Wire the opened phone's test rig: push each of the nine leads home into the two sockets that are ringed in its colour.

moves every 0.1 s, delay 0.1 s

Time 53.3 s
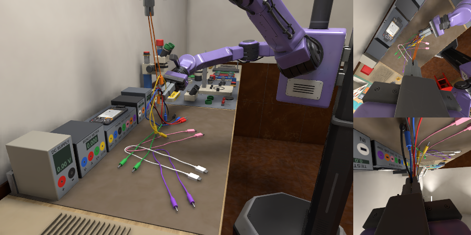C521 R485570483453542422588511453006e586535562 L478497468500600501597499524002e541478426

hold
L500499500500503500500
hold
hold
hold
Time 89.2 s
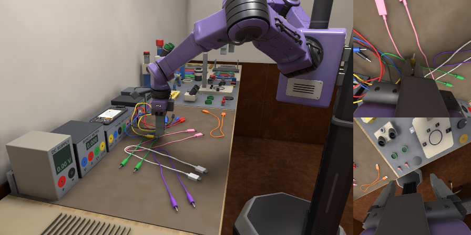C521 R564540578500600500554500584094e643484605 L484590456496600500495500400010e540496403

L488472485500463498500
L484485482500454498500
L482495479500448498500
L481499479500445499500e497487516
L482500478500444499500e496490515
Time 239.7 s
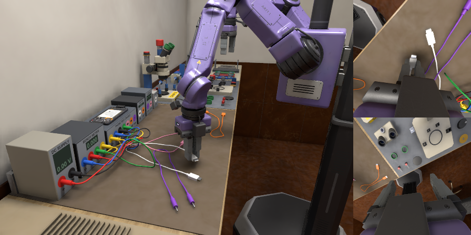C521 R564540578500600500554500584094e643484605 L511593418499600501409499459016e545475466

L480471542499535499500
L475485553500545499500
L471494561500550500500
L470498564501553500500
L469499565501554500500e506504514
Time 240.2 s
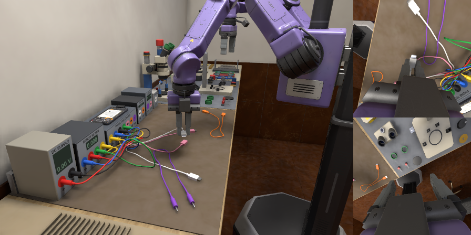C521 R564540578500600500554500584094e643484605 L502583436500600499400500510016e553472474

L469499565501555500500
L469500565501555500500
L470500565501554500500
L470500565500554500500
L470500565500554501500
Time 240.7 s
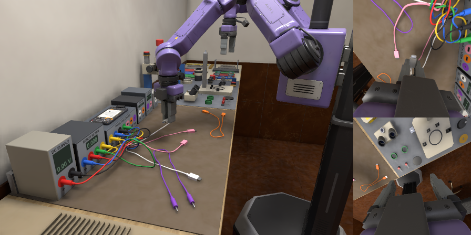C521 R564540578500600500554500584094e643484605 L489583464501600500439501579016e553475479

L469500565500554501500e488515509
L469500564501554500500e485518508
L468500561501550500500
L467501556501545500500
L469504543501533501500
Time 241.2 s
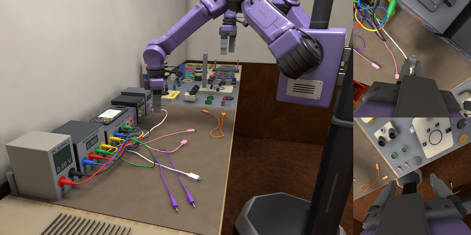C521 R564540578500600500554500584094e643484605 L478583487500600499501501600016e547482482

L473508529501522501500
L481517516
L489525507
L495525503500501500500
L498520501
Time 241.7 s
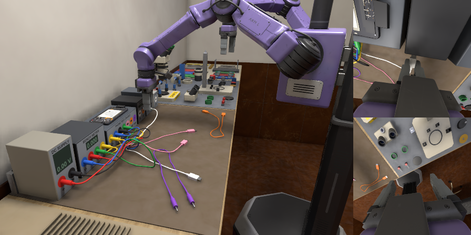C521 R564540578500600500554500584094e643484605 L469590497500600500526500597016e540491482

L499511500
hold
hold
hold
L497500501
L494500502
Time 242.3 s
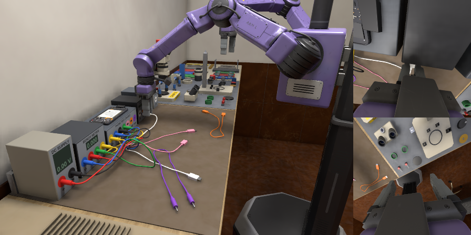C521 R564540578500600500554500584094e643484605 L469593497500600500526500597016e539493482

L491500502
L491500502
L493500501
L495500501
hold
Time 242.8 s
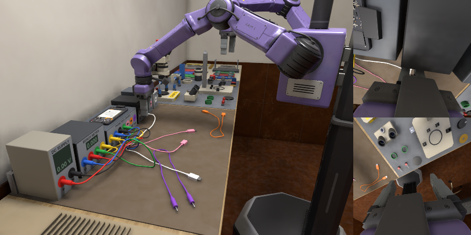C521 R564540578500600500554500584094e643484605 L467593498501600500526500597016e537495482

hold
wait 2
L495500501
L493500502
L489500503
L486500504
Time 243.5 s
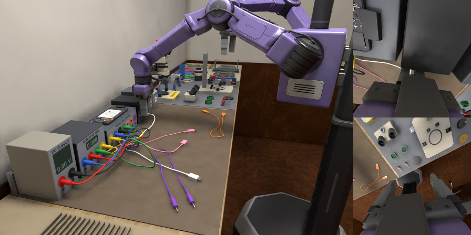C521 R564540578500600500554500584094e643484605 L466593498502600500526500597016e536496482

L485500504
hold
L488500503
hold
L491500502
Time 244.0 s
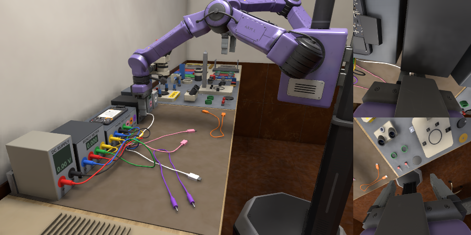C521 R565540578500600500554500584094e643484605 L465593498503600499526500597016e535498481

L494501501
L498501500
L500500500
L501500500
hold
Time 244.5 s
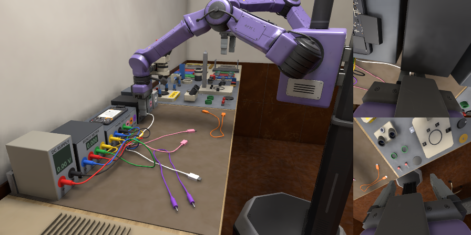C521 R564540578500600500554500584094e643484605 L465593498501600500526500597016e536496482

hold
hold
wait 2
L501500500500500500510
L501500499500500500509
hold
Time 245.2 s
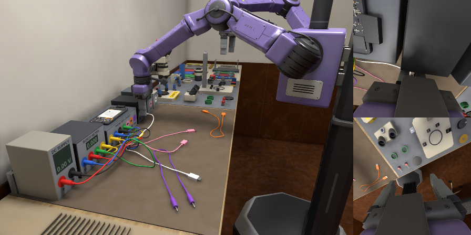C521 R564540578500600500554500584094e643484605 L466593498500600500526500597025e536496482

L500500500
L500498500
L500494500
L503487499
L507477498
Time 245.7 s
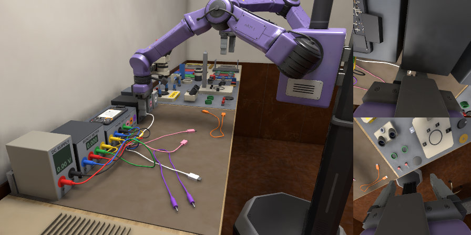C521 R564540578500600500554500584094e643484605 L466591498500600500526500597025e537495482

L515474492500506500500e517474499
L524476484500514500500
L531484472500527500504
L536491461500540500500
L539497452500550499500
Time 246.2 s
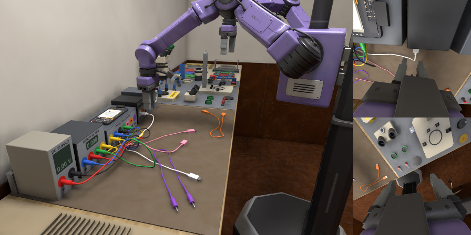C521 R564540578500600500554500584094e643484605 L476583489499600500553500585029e544482478

L541499448499556499500
L542500447499558499500
L542500447499559499500
L541501447499560499500
L541503447499560499500e516479448
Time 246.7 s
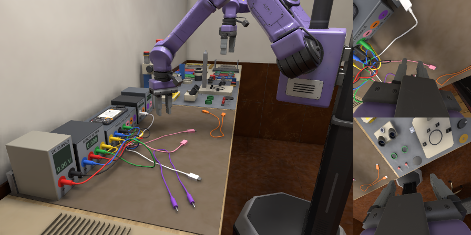C521 R564540578500600500554500584094e643484605 L490583470500600500595500530029e549469460

L540506448499558500500e515484449
L538510451499555500500e513489451
L532511460499546500500e509493459
L523510472499533500500e505498471
L513507483500519500500e503500484
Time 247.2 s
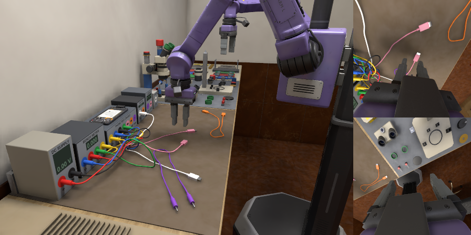C521 R564540578500600500554500584094e643484605 L504586452499600499592500461029e554464442

L506504492500509500500e501501493
Le500501498
hold
hold
L499506498500500499495
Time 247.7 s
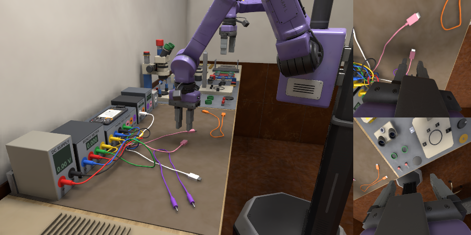C521 R564540578500600500554500584094e643484605 L506587450499600499589500454029e554464440

L498513497
L498527497501501499500
L498538497
L499538498
L499531498
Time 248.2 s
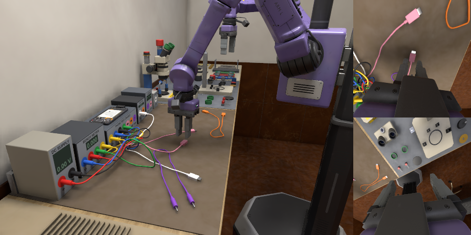C521 R564540578500600500554500584094e643484605 L505597449501600500588499453024e546470439

L500518499
hold
hold
hold
hold
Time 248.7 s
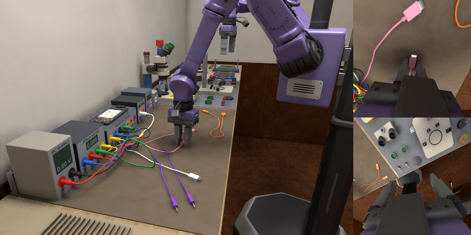C521 R564540578500600500554500584094e643484605 L505602449500600500588500453024e543473440

L500500500500500500476
hold
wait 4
L500494500
L500486500
L499470501500499500500
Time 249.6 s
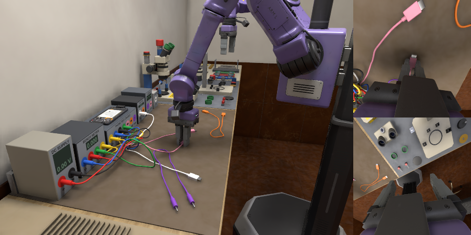C521 R564540578500600500554500584094e643484605 L505601449500600500588500453016e544472440

L497456502500496500500
L490451505500486500500
L481456509500475500500
L471471513500462499500
L464485517500452499500
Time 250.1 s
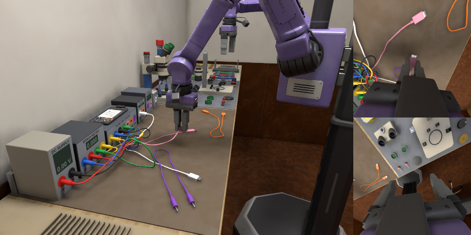C521 R564540578500600500554500584094e643484605 L500584451500600500596500473016e553465441

L460495519500446499500
L458499520500444500500
L458499521500443501500
L458500521500443501500
L458500521500442501500e481525539
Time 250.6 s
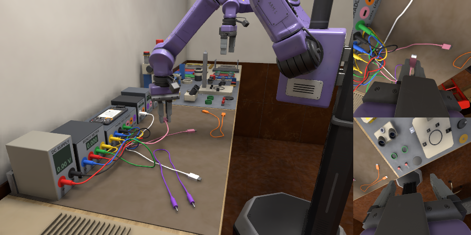C521 R564540578500600500554500584094e643484605 L486583458501600500592499540016e546471456

L458500520500443500500
L457500520500446500500
L457500519500451501500
L462504516500463501500
L468508512500475501500
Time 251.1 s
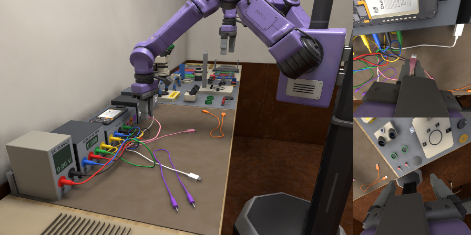C521 R564540578500600500554500584094e643484605 L469583466501600500541500591016e538483468

L478518508
L487525504
L495526502
L498520500
L499511500
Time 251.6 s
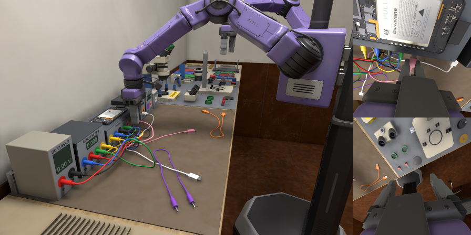C521 R564540578500600500554500584094e643484605 L462591468500600500526500597016e532491469

L500505500
hold
hold
hold
hold
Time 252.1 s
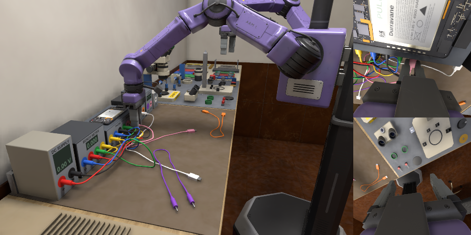C521 R564540578500600500554500584094e643484605 L462593468500600500526500597016e532492469

L497499501
L494499501
L491500502
L491500502
hold
hold
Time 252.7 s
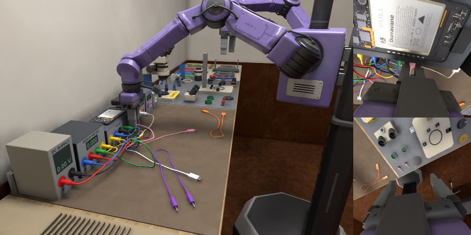C521 R564540578500600500554500584094e643484605 L460593469501600500526500597016e531494469

hold
hold
L495500502
L493500502
L489500503
L486500503
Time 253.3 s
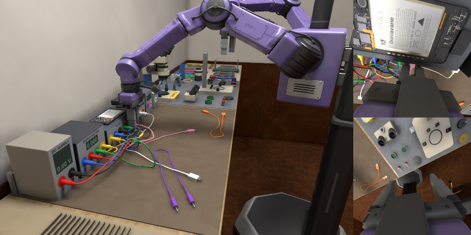C521 R564540578500600500554500584094e643484605 L459593469502600499526500597016e530495468

L485500504
L487500503
hold
hold
L491500502
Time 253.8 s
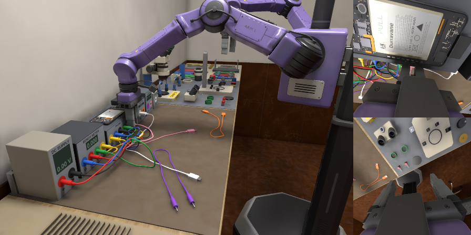C521 R565540578500600500554500584094e643484605 L458592469503600499526500597016e529497468

L494500501
L497500500
L500500500
L500500500
L500500500
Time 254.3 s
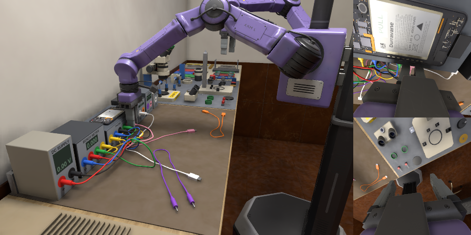C521 R564540578500600500554500584094e643484605 L458593469501600500526500597016e530495468

hold
hold
L500500500500500500510
L500500500500499500509
hold
hold
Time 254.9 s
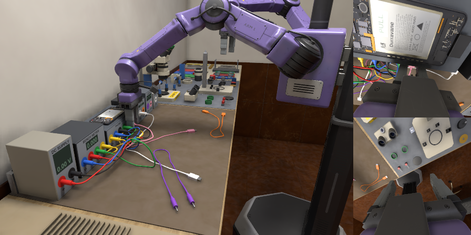C521 R564540578500600500554500584094e643484605 L458593469500600500526500597025e530495468

L501499500
L501496500
L502491499
L505482498500501500500e508488502
L510475498500503500500e513480502
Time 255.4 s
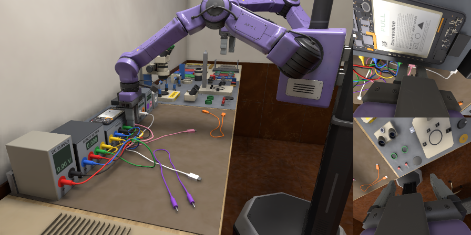C521 R564540578500600500554500584094e643484605 L459591469500600500525500597025e531493468

L518474498500510500500e518474501
L526479499500519500504e520471499
L532488500500532500500e520471496
L535495502500543500500
L536498504500551500500
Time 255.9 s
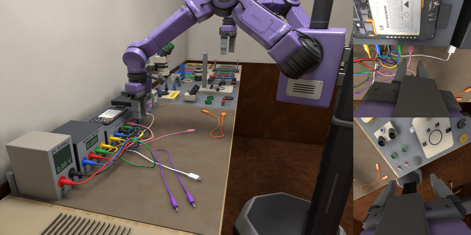C521 R564540578500600500554500584094e643484605 L468583469500600500552500585029e538482468

L537500505500555500500
L537500505500556499500
L537500505500557499500
L537500505500557499500
L537500505500557500500e516482479
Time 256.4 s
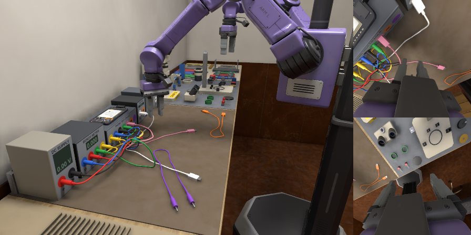C521 R564540578500600500554500584094e643484605 L483583470500600500597500526029e545473460

L537500505500557500500e515483478
L538499505500557500500e515485477
L537499505500557499500e513487475
L537500506501557499500e512489474
L537502505500557499500
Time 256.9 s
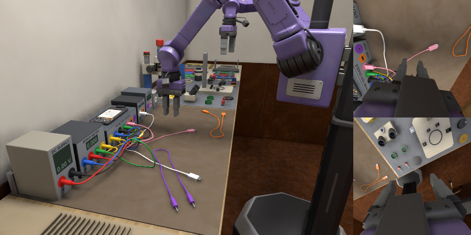C521 R564540578500600500554500584094e643484605 L497583472500600500587500450029e551467451

L537504505500557499500
L535508505500554500500
L531511505500549500500
L524511504501537500500
L516509502500524499500
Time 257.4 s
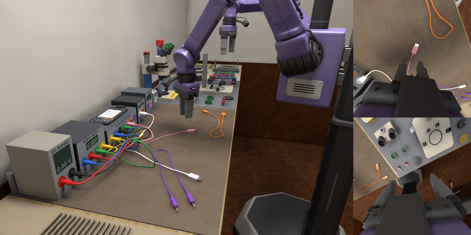C521 R564540578500600500554500584094e643484605 L510586474500600500533500406029e552466443

L508505501500512499500
hold
hold
hold
L500505500500499500495
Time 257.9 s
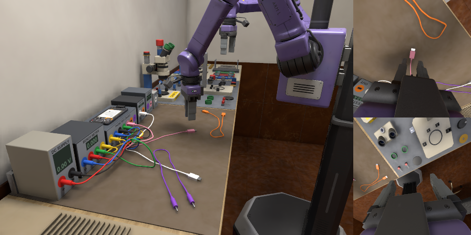C521 R564540578500600500554500584094e643484605 L512587474501600500523499403029e552466442

L499513499
L498527499500498501500
L498539499500498501500
L498539499
L499530500
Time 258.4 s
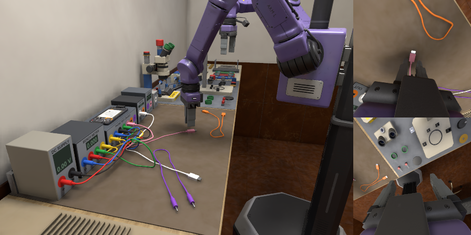C521 R564540578500600500554500584094e643484605 L512598474501600500525499403024e545471447

L500517500
hold
hold
hold
hold
L500500500500500500476
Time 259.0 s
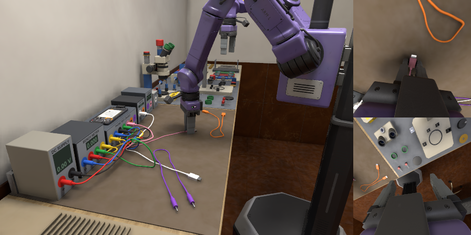C521 R564540578500600500554500584094e643484605 L512602474500600500525500403024e543473449

hold
hold
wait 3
L500495500
L500487500
L500470501500498500500
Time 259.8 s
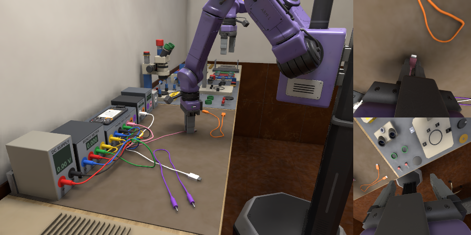C521 R564540578500600500554500584094e643484605 L512601474500600500525500403016e543472449

L499456502500496500500
L495451507500487500500
L490456513500477500500
L484471521500464500500e515491521
L480484526500455499500e506498535
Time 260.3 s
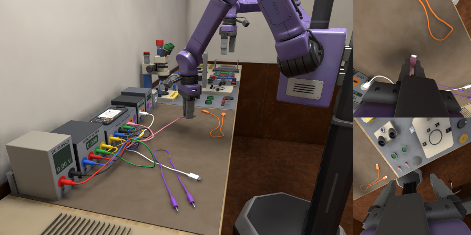C521 R564540578500600500554500584094e643484605 L509584477500600500545500411016e553465446

L478494530500448500500
L477498531500446500500
L477500532500445501500
L477500531501445500500
L476500531501445501500
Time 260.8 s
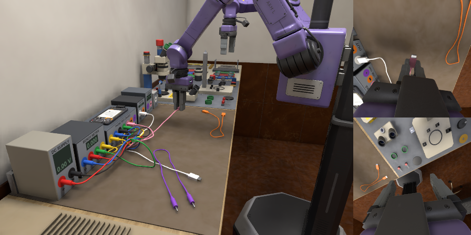C521 R564540578500600500554500584094e643484605 L500583489500600500593500463016e553468464

L476500531501445500500
L476500532500445500500
L477500532500445500500
L477500532500445500500
L477500532500444501500
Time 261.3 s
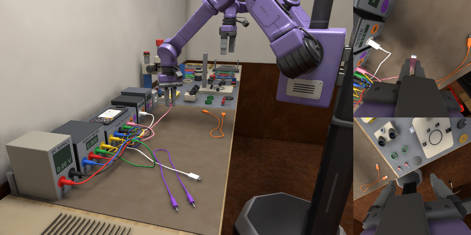C521 R564540578500600500554500584094e643484605 L491583502501600500593500537016e552475478

L477501531500444500500
L477502531500445500500
L478506529500448500500e490527519
L481509527500454501500
L486509519500465501500
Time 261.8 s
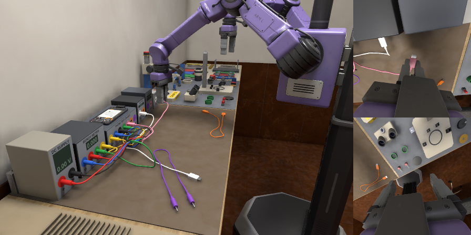C521 R564540578500600500554500584094e643484605 L481585515501600499540500592016e549486488

L491507513501477501500
L495503506501488500500
L498501503
L499500501500498500500
L500500500
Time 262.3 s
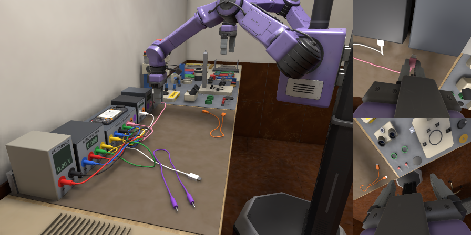C521 R564540578500600500554500584094e643484605 L480586517500600500526500597016e547490490

hold
hold
L501500503
L502500507e498501499
L503500517e497503499
L502501525
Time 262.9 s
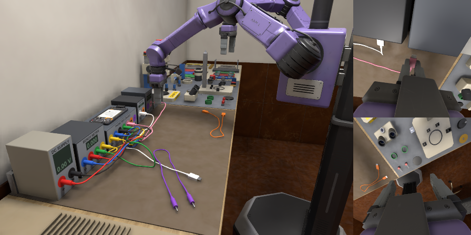C521 R564540578500600500554500584094e643484605 L480586519500600500525500597016e547490490

L498504530
L494509529
L492514522
L493516513
L495514506
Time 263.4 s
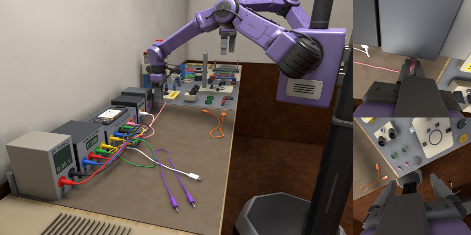C521 R564540578500600500554500584094e643484605 L479589528500600500525500597016e544497492

L498510502
hold
hold
hold
hold
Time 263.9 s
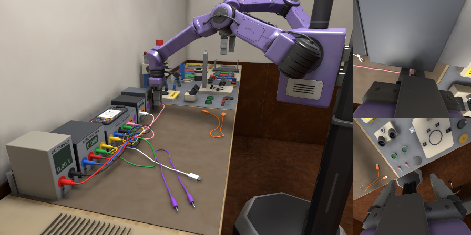C521 R564540578500600500554500584094e643484605 L478593529500600500525500597016e543499492

L497500501
L494500502
L491500502
L490500502
hold
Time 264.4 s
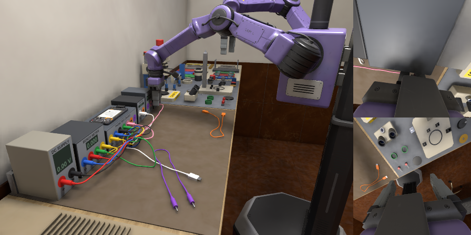C521 R564540578500600500554500584094e643484605 L476592530500600500526500597016e542501492

hold
hold
hold
L494500501
L492500502
L488500503
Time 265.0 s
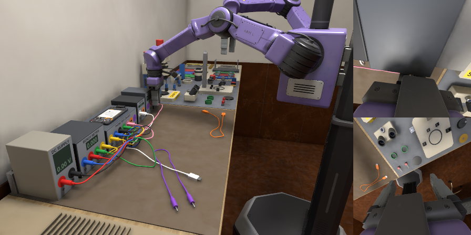C521 R564540578500600500554500584094e643484605 L475592530501600500526500597016e541503492

L485500504
L485500504
L485500504
hold
hold
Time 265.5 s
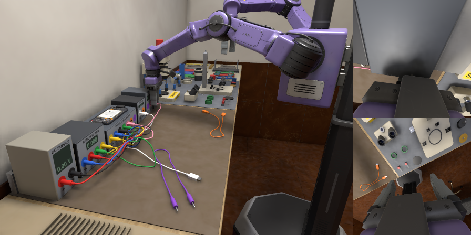C521 R565540578500600500554500584094e643484605 L474592530502600499526500597016e539506491

L491500502
L495500501
L498500501
L500500500
L501500500
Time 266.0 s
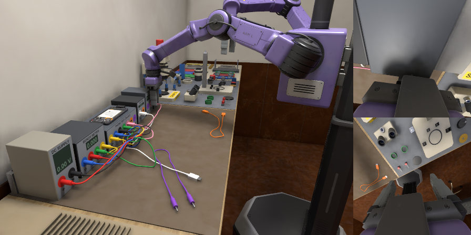C521 R564540578500600500554500584094e643484605 L474592530501600500526500597016e540504492

hold
hold
hold
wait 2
L501500499500500500510
L501500499500500500509
